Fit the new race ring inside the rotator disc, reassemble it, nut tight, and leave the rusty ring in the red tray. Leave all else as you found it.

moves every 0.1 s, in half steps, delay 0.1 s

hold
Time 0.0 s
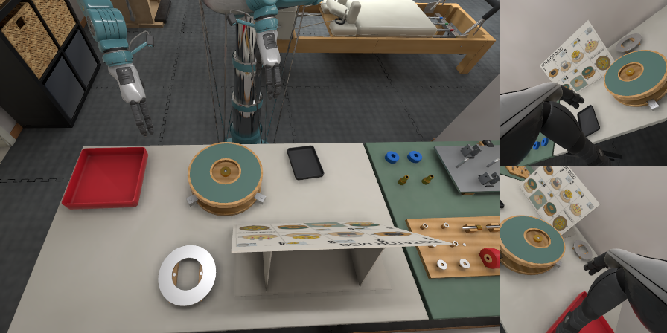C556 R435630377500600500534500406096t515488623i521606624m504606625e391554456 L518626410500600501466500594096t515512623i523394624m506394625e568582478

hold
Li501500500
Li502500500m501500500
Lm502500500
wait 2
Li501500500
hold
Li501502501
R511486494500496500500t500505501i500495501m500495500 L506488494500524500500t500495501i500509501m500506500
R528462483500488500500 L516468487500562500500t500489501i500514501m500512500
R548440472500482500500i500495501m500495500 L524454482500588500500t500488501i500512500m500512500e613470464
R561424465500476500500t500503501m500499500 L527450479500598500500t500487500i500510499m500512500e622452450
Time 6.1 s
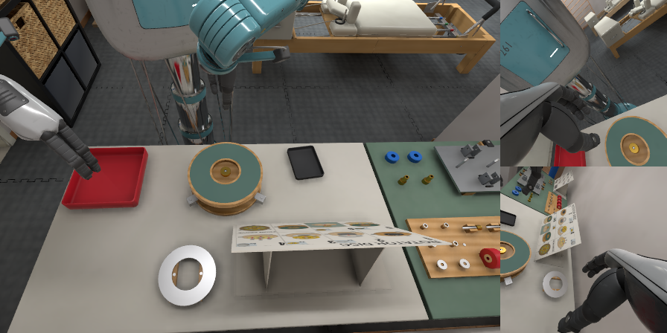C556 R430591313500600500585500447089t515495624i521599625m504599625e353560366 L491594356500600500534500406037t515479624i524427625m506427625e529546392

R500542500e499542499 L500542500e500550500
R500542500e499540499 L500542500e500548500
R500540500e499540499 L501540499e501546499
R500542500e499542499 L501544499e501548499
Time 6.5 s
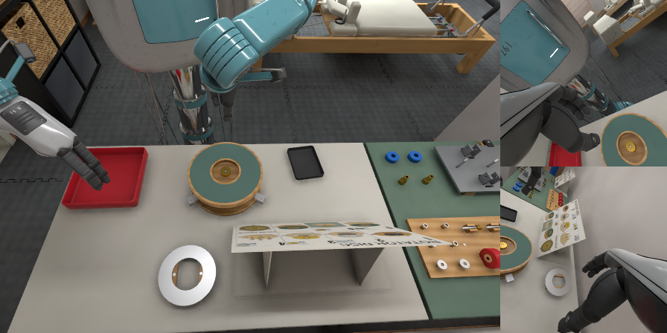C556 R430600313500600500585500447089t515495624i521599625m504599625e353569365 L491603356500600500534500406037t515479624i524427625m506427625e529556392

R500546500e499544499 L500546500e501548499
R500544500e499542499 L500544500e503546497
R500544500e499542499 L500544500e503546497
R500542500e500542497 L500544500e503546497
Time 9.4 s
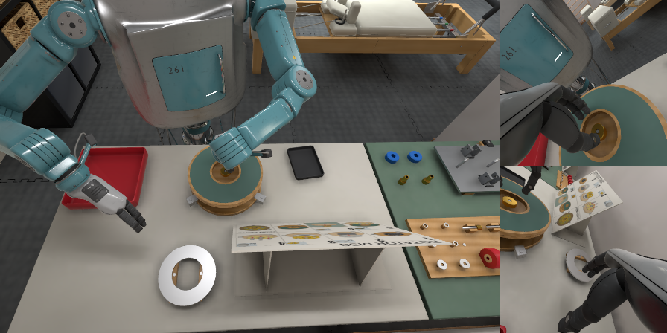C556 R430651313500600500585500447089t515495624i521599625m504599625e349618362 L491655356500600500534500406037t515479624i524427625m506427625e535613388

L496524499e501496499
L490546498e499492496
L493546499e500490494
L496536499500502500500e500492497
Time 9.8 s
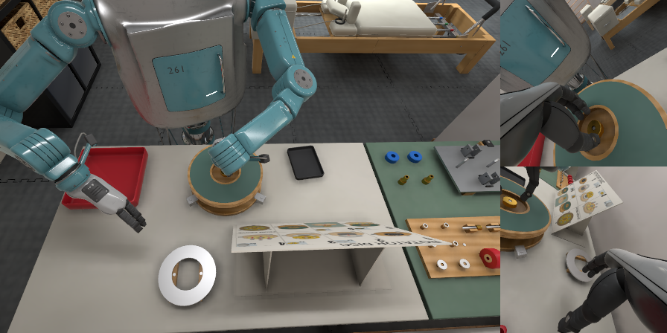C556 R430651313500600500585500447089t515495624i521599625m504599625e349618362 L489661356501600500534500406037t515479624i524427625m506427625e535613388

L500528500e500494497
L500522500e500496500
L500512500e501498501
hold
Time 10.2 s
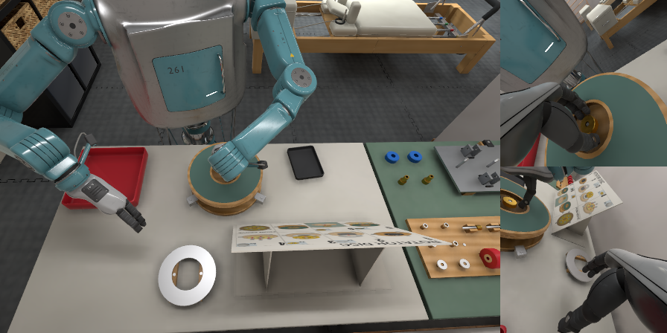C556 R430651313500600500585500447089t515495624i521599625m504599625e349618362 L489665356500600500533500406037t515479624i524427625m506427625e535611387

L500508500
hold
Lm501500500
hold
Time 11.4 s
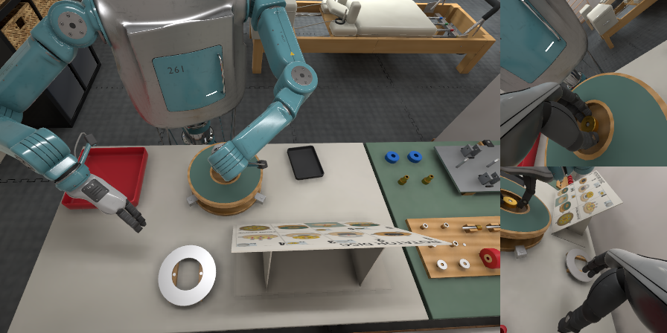C556 R430651313500600500585500447089t515495624i521599625m504599625e349618362 L489665356500600500534500406028t515477625i524433625m506434625e535610386

L500500500500488500500t501488498i499507499m500504499
L501500499500480500500t501482495i499511497m500507497
L501500499500470500500t501486497i499508498m500506498
L500500500499460501500t502485496i498509497m500507497
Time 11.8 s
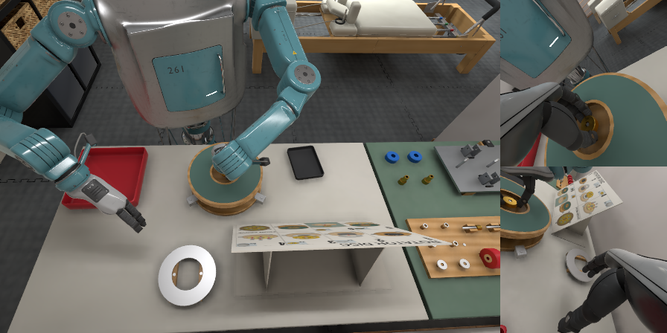C556 R430651313500600500585500447089t515495624i521599625m504599625e349618362 L489665356501600500544500410024t514474624i524435625m506435625e537609387

L500498500499452501500t504482495i498510497m499508497
L499498499500448500500t506479493i498512496m499509496
L501498499501444501500t508476492i498513496m499511495
L501498499500440503500t510474491i497514495m499512495
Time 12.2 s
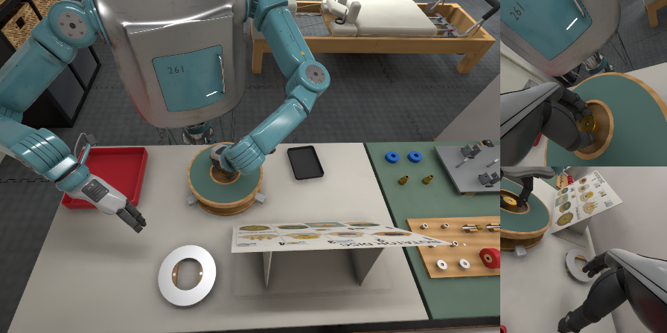C556 R430651313500600500585500447089t515495624i521599625m504599625e349618362 L489665356501600500568499427023t510473624i525436625m506435625e544612391

L501498501499432501500t511473491i496515495m500512495
L503498503500422500500t513474491
L503498503500408500500t515474491i496516495
L503498503500394500500
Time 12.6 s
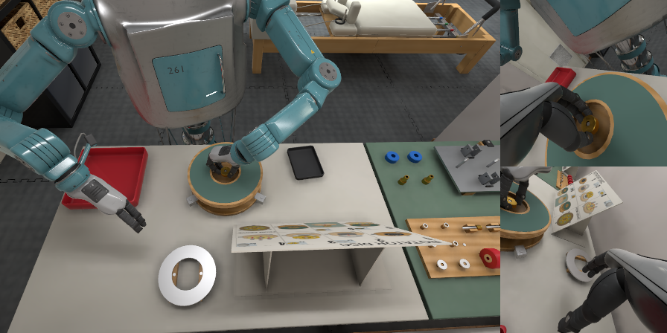C556 R430651313500600500585500447089t515495624i521599625m504599625e349618362 L489665356500600500594500466020t507471623i525436625m506437624e554615399

L501498504499388501500t515474490
L500498508500388503500e526546567
L497498508500398503500e498570561
L497496508500418503500t508474490i497519493m500509496e485560542
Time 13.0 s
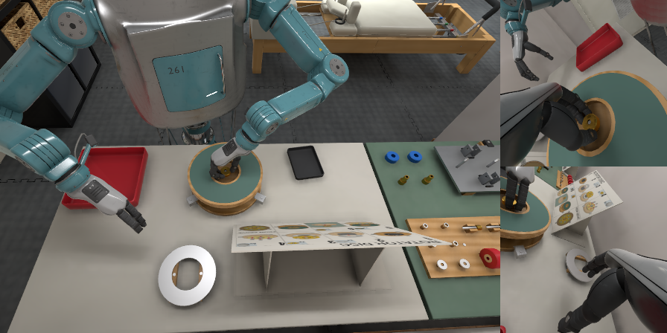C556 R430651313500600500585500447089t515495624i521599625m504599625e349618362 L490665355501600500591499542021t515472624i524434626m506438624e564620412

L496496507500444503500
L493496507500474500500
hold
L491496506500500500500
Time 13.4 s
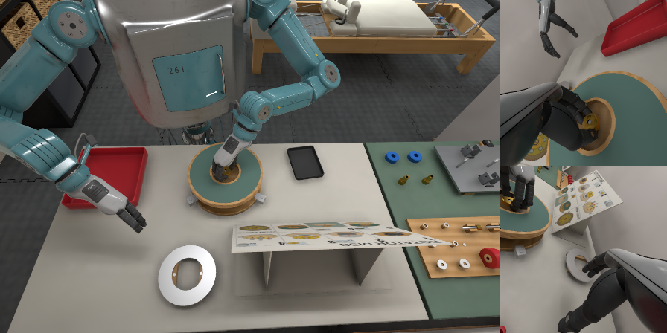C556 R430651313500600500585500447089t515495624i521599625m504599625e349618362 L490665355500600500564500576021t515472624i524433626m506438624e562628419

hold
hold
L493494507491506508500t506479493i497516495m500507497
L494490508484516515500t502492498i499506498m500503499
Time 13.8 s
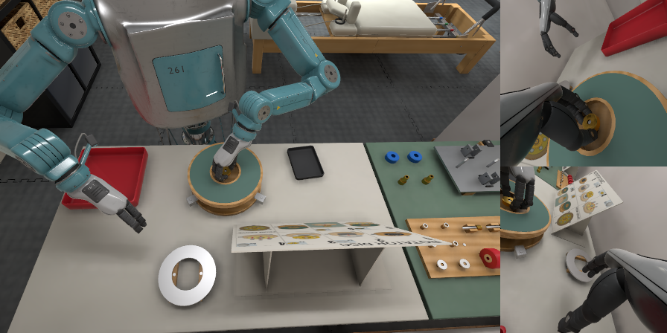C556 R430651313500600500585500447089t515495624i521599625m504599625e349618362 L490665355500600499564501577021t515472624i524434626m506438624e562629419

L496490510483540520500t500501500i500499500m500499500
L497490508484564521500i500499500m500499500
L497492506489580517500t501502500i500499500m500499499
L497498497494588508500t501501500i500497500m500499500
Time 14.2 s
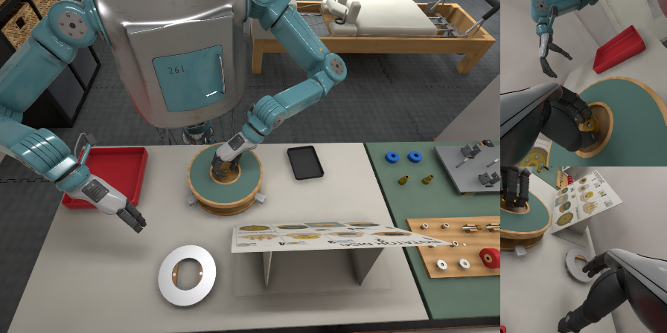C556 R430651313500600500585500447089t515495624i521599625m504599625e349618362 L489664356484598491584519551026t515474624i524432626m505436625e567626424

L487498496499584504500t501504500i500495500m500495500
L473496507500552503500t500510500i500491500m501488501
L464496515t499515500i500487500m501484501
L463498517500504500500t498516499i500486499m501483500
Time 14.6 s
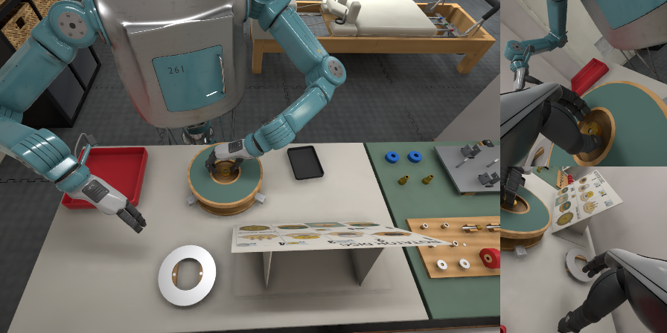C556 R430651313500600500585500447089t515495624i521599625m504599625e349618362 L486663357478597498597522508044t516486624i524425626m506428625e563623414

L466500511t499511499m500489500
L469500503
L470500495t500499500i499499500
L473498490t498495500
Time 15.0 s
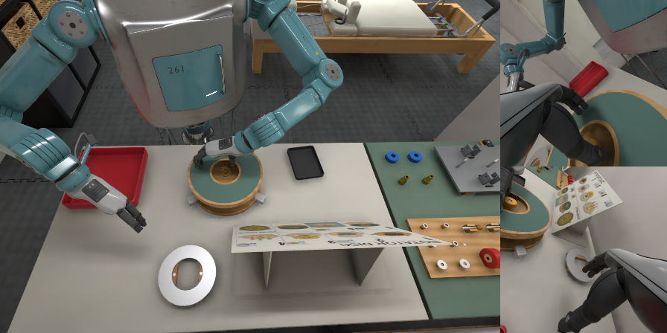C556 R430651313500600500585500447089t515495624i521599625m504599625e349618362 L480663359478598499597522508074t518503623i524413625m506414625e561624412

L476498484t495492500
L483498477t492491500
L493500473t489491500
L500500472t486491500
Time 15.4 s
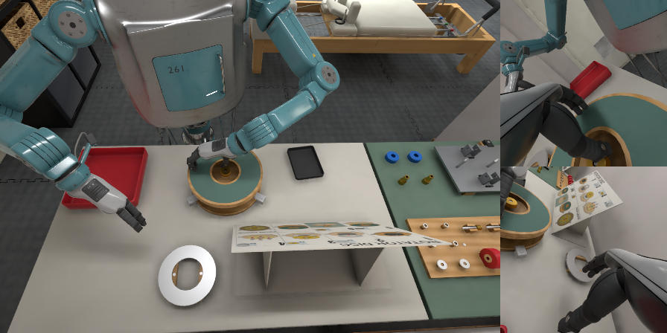C556 R430651314500600500585500447089t515495624i521599625m504599625e349618362 L476663357478597500597522508069t526498623i524414625m506414625e558624409

L509498472t484494500
L517500478t485501500
L523502486t490505500
L523502495t494507500
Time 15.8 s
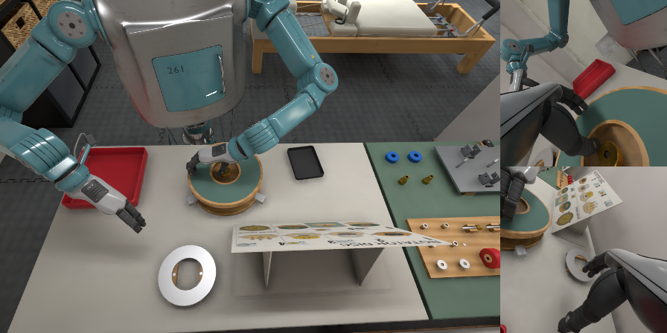C556 R430651313500600500585500447089t515495624i521599625m504599625e349618362 L477662352477597498597523508056t510485624i523414625m506414625e557624407

L520502500t499507500
L518502507t502507500
L515502513t505506500
L511500517t507504500
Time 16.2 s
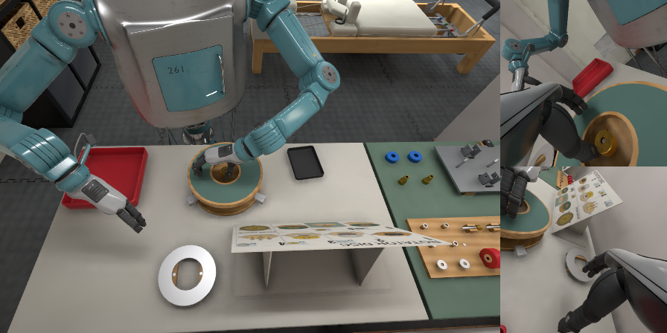C556 R430651313500600500585500447089t515495624i521599625m504599625e349618362 L481662353478597498597522507063t506492624i523414625m506414625e558623409

L504500521t509503501
L497500523t511501501
L490500524t513498502
L483500520t513495501
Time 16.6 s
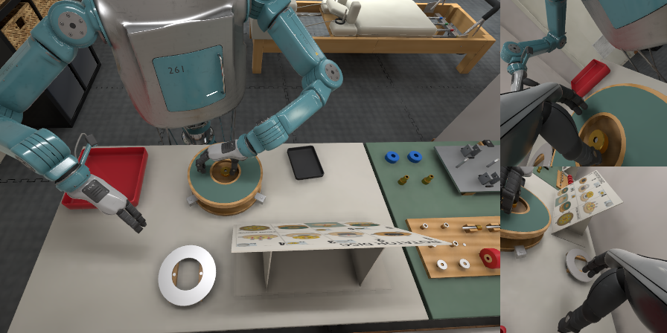C556 R430651313500600500585500447089t515495624i521599625m504599625e349618362 L483662356478598498597522507070t507499623i523414625m506414625e561623411

L476500515t511491501
L474500505t506488501
L476500498t501488501
L480500491t498488500
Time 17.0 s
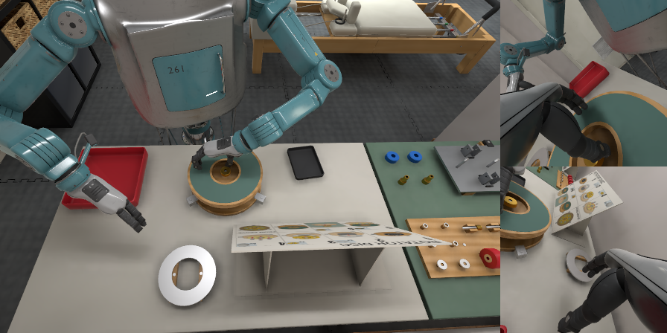C556 R430651313500600500585500447089t515495624i521599625m504599625e349618362 L480662359478598498597522507070t522499624i523414625m506414625e560624412

L483500486t495491500
L487498481t493494500
L492498480t491497500
Lt491501500
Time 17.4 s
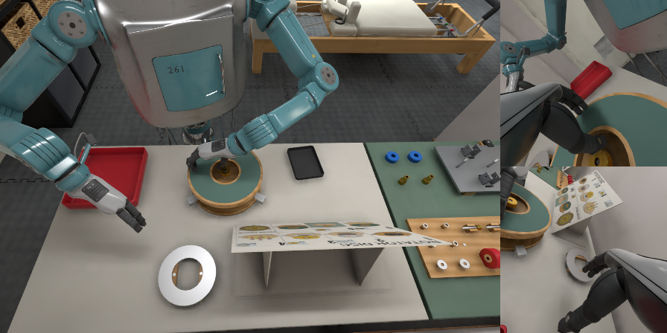C556 R430651313500600500585500447089t515495624i521599625m504599625e349618362 L476662356478598499597522508057t522486624i523414625m506414625e558624409

Lt491503500
Lt492506500
Lt493507499
Lt495509499
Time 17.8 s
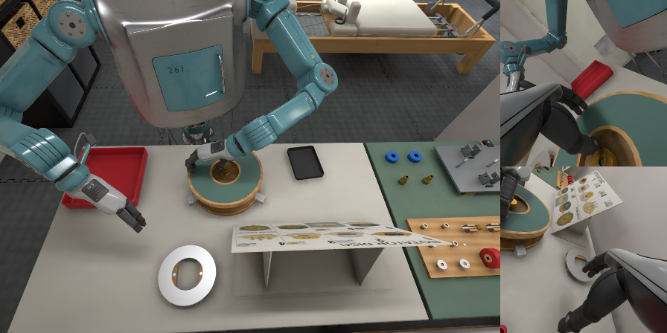C556 R430651313500600500585500447089t515495624i521599625m504599625e349618362 L476662355478597499597522508056t515485625i523414625m506414625e557624408

L503502497t496510499
Lt498511500
Lt498512500
Lt499513500
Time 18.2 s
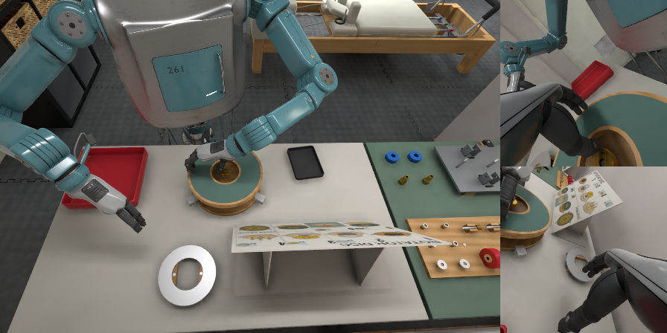C556 R430651313500600500585500447089t515495624i521599625m504599625e349618362 L475662355477597498597523507058t513487624i523414625m506414625e557624408

L506502497t499514499
L509502492t500515499
L513502485t500516499
L519504482t500517499
L524504485t500517499
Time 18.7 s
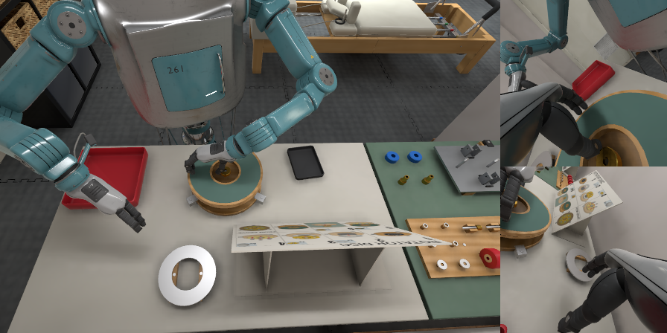C556 R430651313500600500585500447089t515495624i521599625m504599625e349618362 L475662354477597498597523507059t514488624i523414625m506414625e556624407

L528504492t501518499
L528506500t504518498
L523504509t506514498
L515502513t508507499
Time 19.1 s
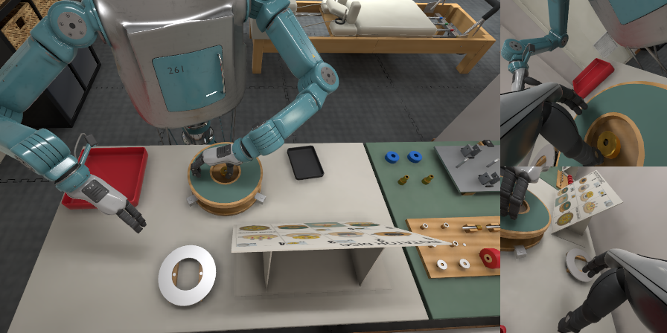C556 R430651313500600500585500447089t515495624i521599625m504599625e349618362 L480662352478597498597522507074t510503623i523414625m506414625e557624408

L510500516t506499500
L505500517t504494501
L501500518t500489502
L496500518t499488502
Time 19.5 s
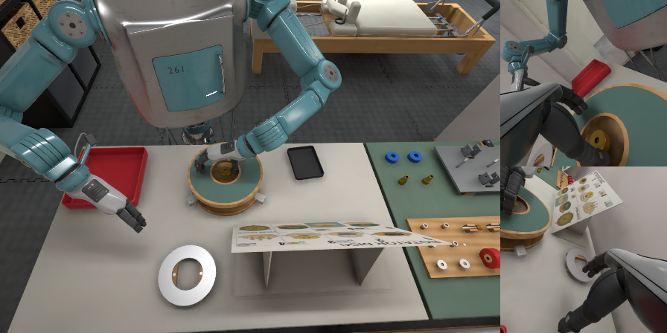C556 R430651313500600500585500447089t515495624i521599625m504599625e349618362 L482662355478597498597522507075t517504623i523414625m506414625e560624411

L487500518t499487501
L480500514t500486501
L476500507t500485500
L475498500t498484500
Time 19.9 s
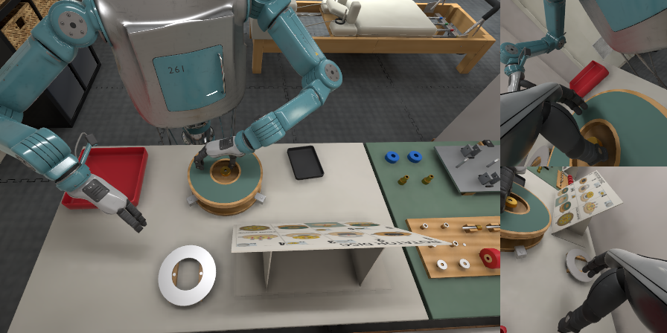C556 R430651313500600500585500447089t515495624i521599625m504599625e349618362 L481662359478598499597522508071t518500624i523414625m506414625e561624412

L476498490t496484500
L480498483t494488500
L489500480t493494500
L495500477t493500500
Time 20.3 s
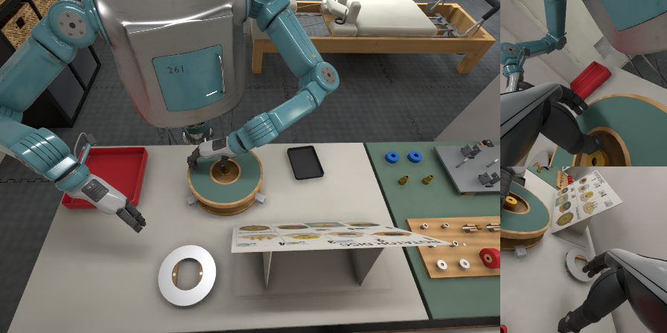C556 R430651313500600500585500447089t515495624i521599625m504599625e349618362 L476662357478598499597522508054t517483624i523414625m506414625e558625410

L500500480t496503500
L506500480t497506500
L510500485t500508500
L516500487t501509500e506492497
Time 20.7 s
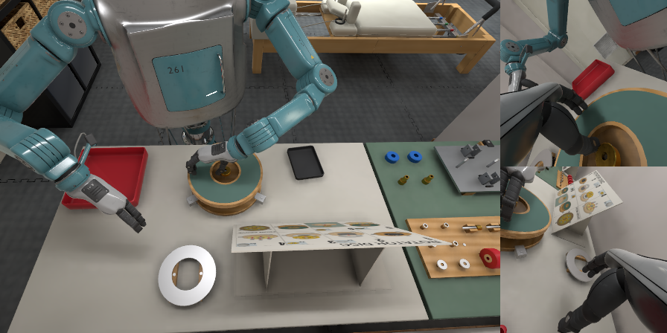C556 R430651313500600500585500447089t515495624i521599625m504599625e349618362 L476662354478597498597522508054t513483624i523414625m506414625e556625408

L520502495t501511500
L524502499t502513500
L523502506t503514500
L520502514t506515500
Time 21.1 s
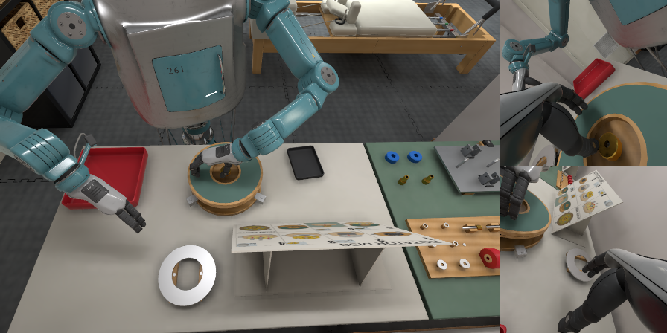C556 R430651313500600500585500447089t515495624i521599625m504599625e349618362 L480662352477597498597523507057t510486624i523414625m506414625e557623408

L515504521t508513500
L508502526t510508500
L498500524t510502500
L491500523t508498500
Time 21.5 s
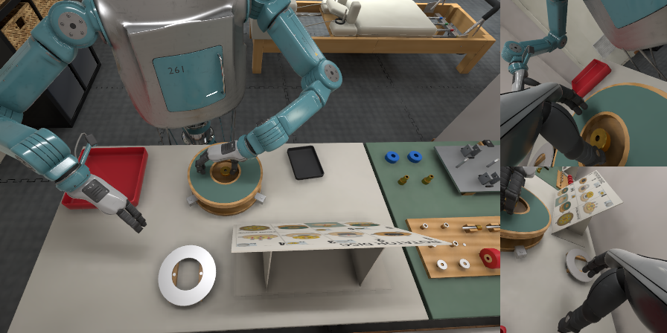C556 R430651313500600500585500447089t515495624i521599625m504599625e349618362 L483662355478598498597522507073t513502624i523414625m506414625e560623410

L486500520t506495501
L481500515t504493501
L486500508t501491501
Lt498489500
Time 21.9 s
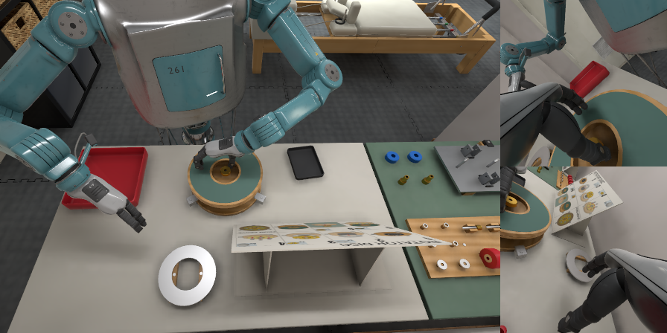C556 R430651313500600500585500447089t515495624i521599625m504599625e349618362 L480662358478598498597522507071t521500624i523414625m506414625e561624412

Lt496491500
Lt495491500
Lt493491500
Lt493491500
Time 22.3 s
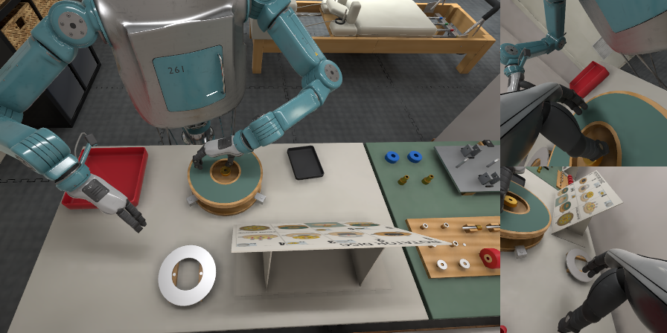C556 R430651313500600500585500447089t515495624i521599625m504599625e349618362 L480662359478598499597522508066t521495624i523414625m506414625e561624412

Lt492492500
Lt491492500
Lt490493500
L494498494t489493500
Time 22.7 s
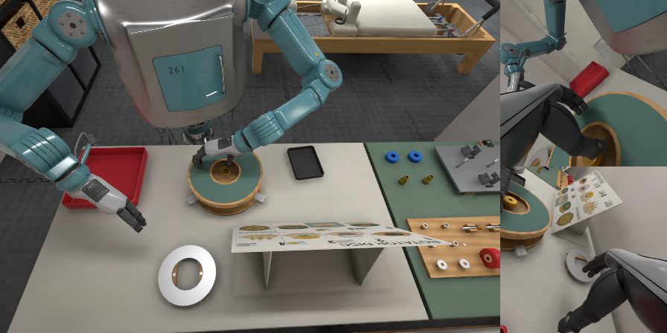C556 R430651313500600500585500447089t515495624i521599625m504599625e349618362 L480662359478598499597522508064t520493624i523414625m506414625e561624412

L489498494t488494499
L483498491t488493499
L480498486t487494499
L483498480t487495499
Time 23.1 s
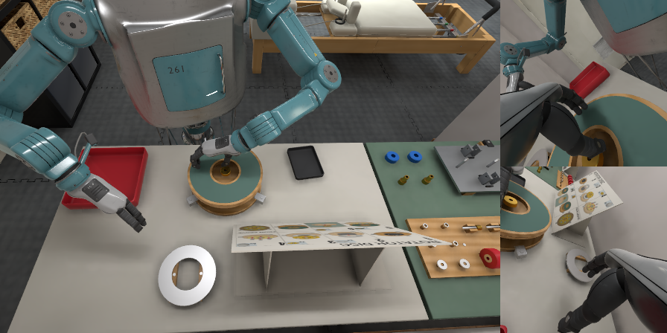C556 R430651314500600500585500447089t515495624i521599625m504599625e349618362 L478662359478598499597522508061t519490624i523414625m506414625e560625411

L490498476t486498499
L499500476t489503499
L504502479t495506499
L507500482t500507500
